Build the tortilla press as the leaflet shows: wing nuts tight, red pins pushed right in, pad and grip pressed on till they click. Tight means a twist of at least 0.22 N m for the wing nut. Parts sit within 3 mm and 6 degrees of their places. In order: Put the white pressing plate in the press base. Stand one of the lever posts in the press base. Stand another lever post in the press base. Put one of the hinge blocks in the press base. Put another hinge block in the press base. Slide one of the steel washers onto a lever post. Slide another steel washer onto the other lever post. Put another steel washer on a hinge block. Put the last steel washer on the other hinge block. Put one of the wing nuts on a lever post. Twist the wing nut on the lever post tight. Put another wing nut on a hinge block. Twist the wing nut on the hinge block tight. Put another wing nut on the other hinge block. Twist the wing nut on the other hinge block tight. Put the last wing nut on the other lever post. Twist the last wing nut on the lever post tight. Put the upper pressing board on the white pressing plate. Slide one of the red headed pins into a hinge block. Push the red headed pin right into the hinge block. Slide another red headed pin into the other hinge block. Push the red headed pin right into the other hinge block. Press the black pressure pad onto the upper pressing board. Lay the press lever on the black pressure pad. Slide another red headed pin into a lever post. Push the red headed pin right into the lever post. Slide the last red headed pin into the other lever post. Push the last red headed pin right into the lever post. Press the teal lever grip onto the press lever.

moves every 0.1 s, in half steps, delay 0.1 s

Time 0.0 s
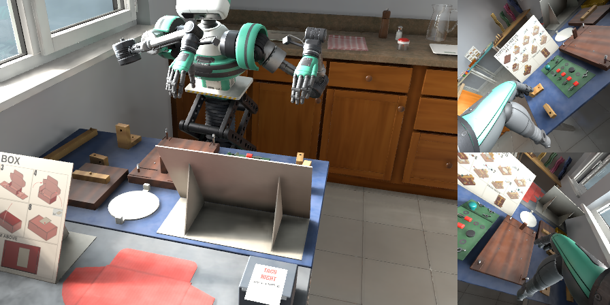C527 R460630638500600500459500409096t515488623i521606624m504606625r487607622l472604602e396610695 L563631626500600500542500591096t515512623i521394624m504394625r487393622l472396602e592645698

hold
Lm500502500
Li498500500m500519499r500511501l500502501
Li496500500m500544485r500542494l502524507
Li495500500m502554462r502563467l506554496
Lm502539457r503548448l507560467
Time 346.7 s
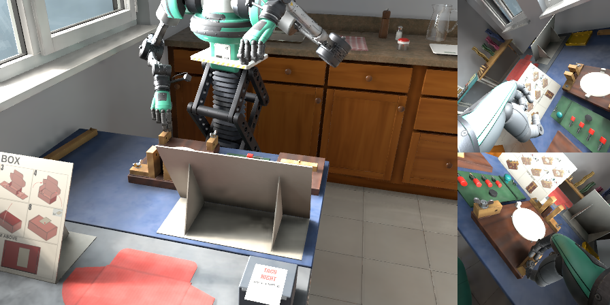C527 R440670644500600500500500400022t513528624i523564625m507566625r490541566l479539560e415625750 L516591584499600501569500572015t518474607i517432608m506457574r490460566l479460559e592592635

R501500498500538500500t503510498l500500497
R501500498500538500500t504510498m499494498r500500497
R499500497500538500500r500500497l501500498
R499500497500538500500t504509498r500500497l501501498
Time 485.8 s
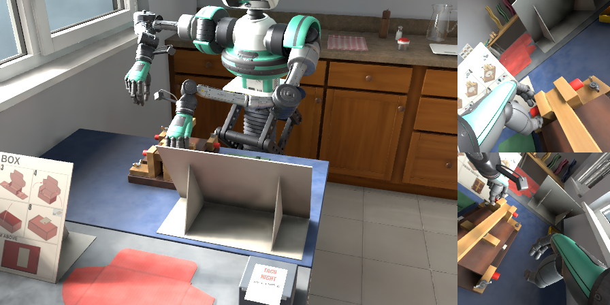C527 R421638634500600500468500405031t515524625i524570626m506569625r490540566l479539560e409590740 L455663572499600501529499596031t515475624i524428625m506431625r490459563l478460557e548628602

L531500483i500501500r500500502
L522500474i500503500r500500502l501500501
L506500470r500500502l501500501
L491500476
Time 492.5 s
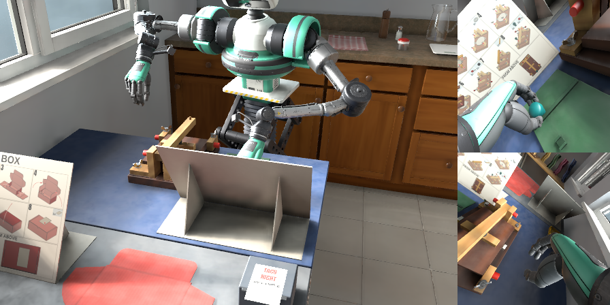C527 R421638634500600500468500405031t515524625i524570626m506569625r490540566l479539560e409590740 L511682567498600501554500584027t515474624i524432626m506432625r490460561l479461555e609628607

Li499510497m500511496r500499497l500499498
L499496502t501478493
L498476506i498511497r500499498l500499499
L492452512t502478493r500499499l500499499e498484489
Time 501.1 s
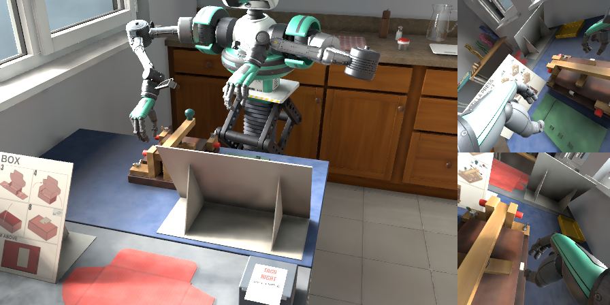C527 R428668613517598488444500417031t515524625i524570626m506569625r490540566l479539560e406597717 L506628596499600501570500571045t515483625i523423626m506423625r490459566l478460559e607593596

R500518500
hold
R500500500
hold
hold
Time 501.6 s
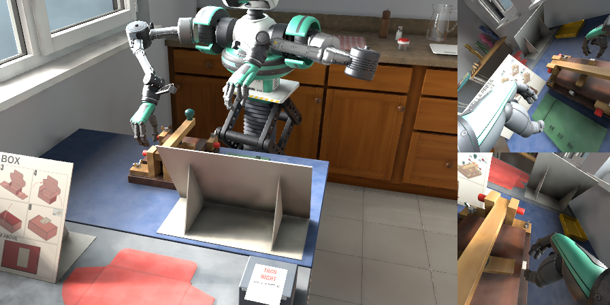C527 R428670613517598488444500417031t515524625i524570626m506569625r490540566l479539560e406598717 L506628596499600501570500571045t515483625i523423626m506423625r490459566l478460559e607593596

hold
R499512502
R499526502500502500500
R499532502
R500530500
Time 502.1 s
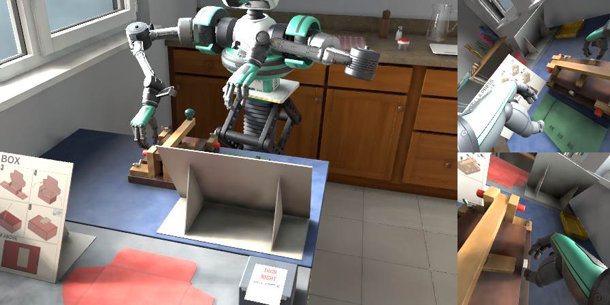C527 R428675613517598488444500417031t515524625i524570626m506569625r490540566l479539560e406600716 L506628596499600501570500571045t515483625i523423626m506423625r490459566l478460559e607593596

R500522500
R499512497
R498506493
R499502491
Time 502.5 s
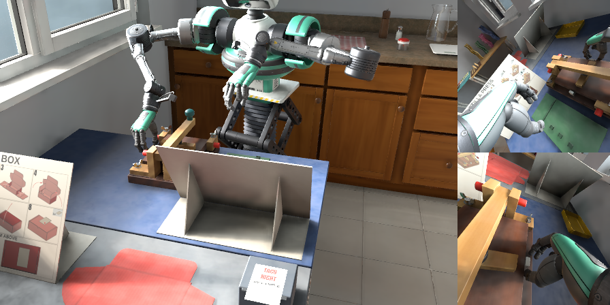C527 R427678612517598488443500418031t515524625i524570626m506569625r490540566l479539560e406601714 L506628596499600501570500571045t515483625i523423626m506423625r490459566l478460559e607593596

R498500493
R498500493
R498498493
R498498493
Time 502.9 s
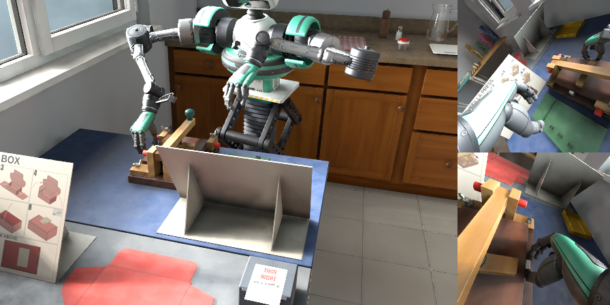C527 R427678611517598488444500417033t515522625i524570626m506569625r490540566l479539560e406602713 L506628596499600501570500571045t515483625i523423626m506423625r490459566l478460559e607593596

R496500492t500503499
R496500492t500504499
hold
Rt501506499 L500500500
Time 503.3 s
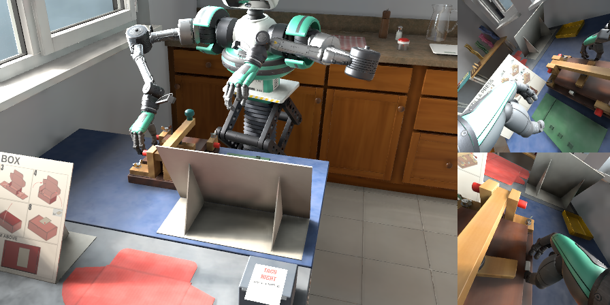C527 R427679610517598488444500417034t514521625i524570626m506569625r490540566l479539560e406602712 L506628596499600501570500571045t515483625i523423626m506423625r490459566l478460559e607593596

Rt501507499
Rt501507499
Rt501508499
hold
Rt501507499
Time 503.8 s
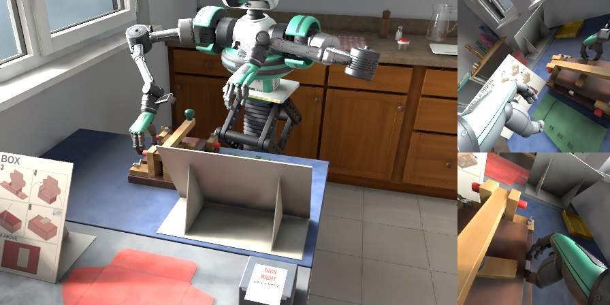C527 R427679610517598488444500417031t515523624i524570626m506569625r490540566l479539560e406602712 L506628596499600501570500571045t515483625i523423626m506423625r490459566l478460559e607593596

hold
Rt501506499
R501496503
R502490505
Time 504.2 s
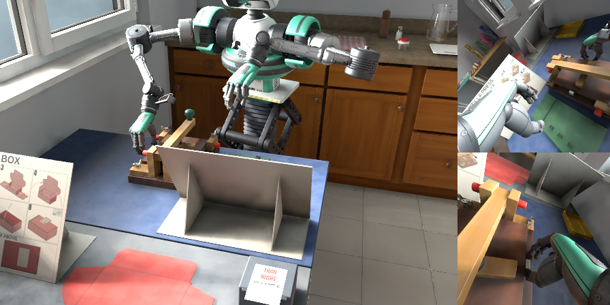C527 R427678610517598488444500417029t515525624i524570626m506569625r490540566l479539560e406602712 L506628596499600501570500571045t515483625i523423626m506423625r490459566l478460559e607593596

R502472505
R500452506500498500500
R497434509504494506500t500502500e496468518
R493422514507492511500t499497501e497462520
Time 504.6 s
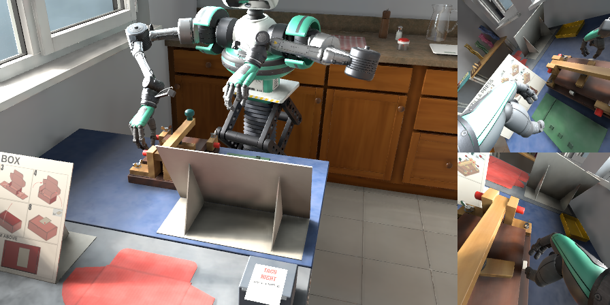C527 R427669611516598489445499416025t516529624i524570626m506569625r490540566l479539560e406598716 L506628596499600501570500571045t515483625i523423626m506423625r490459566l478460559e607593596

R489418519509488516500t499495501e498464523
R488420521513486517500e499468516
R491436520511486517500e500476513
R493450514508490513500
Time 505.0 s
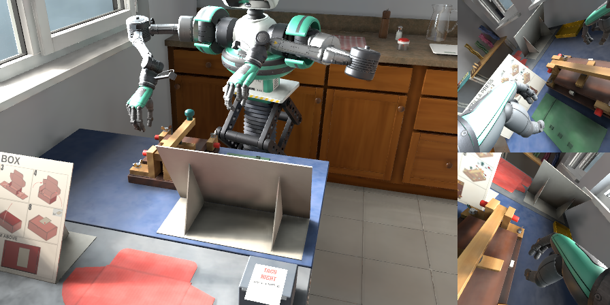C527 R424653616504600497453499412030t515525625i524570626m506569625r490540566l479539560e406591720 L506628596499600501570500571045t515483625i523423626m506423625r490459566l478460559e607593596

R495466509506494508500
R498484506505496504500
R499494502
hold
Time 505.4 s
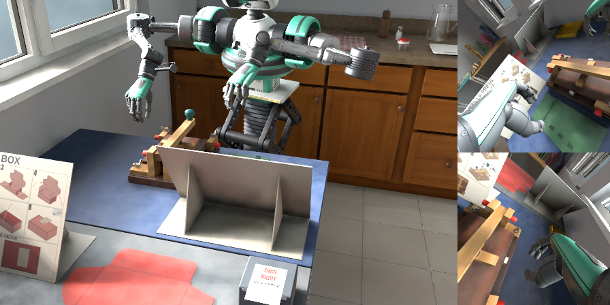C527 R423649618500600500456500410030t515525625i524570626m506569625r490540566l479539560e406590721 L506628596499600501570500571045t515483625i523423626m506423625r490459566l478460559e607593596

hold
R500498500
hold
hold
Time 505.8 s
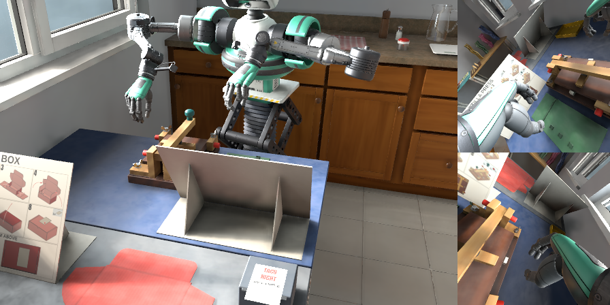C527 R423648617500600500456500410030t515525625i524570626m506569625r490540566l479539560e406590720 L506628596499600501570500571045t515483625i523423626m506423625r490459566l478460559e607593596

hold
hold
hold
hold
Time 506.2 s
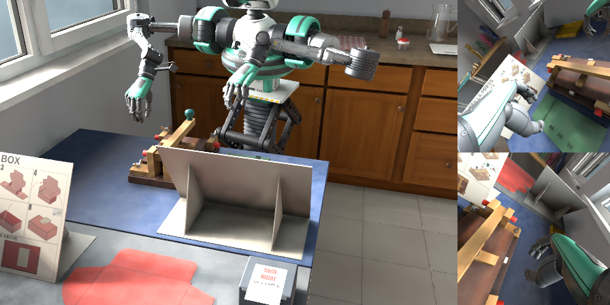C527 R423648617500600500456500410030t515525625i524570626m506569625r490540566l479539560e406590720 L506628596499600501570500571045t515483625i523423626m506423625r490459566l478460559e607593596

done
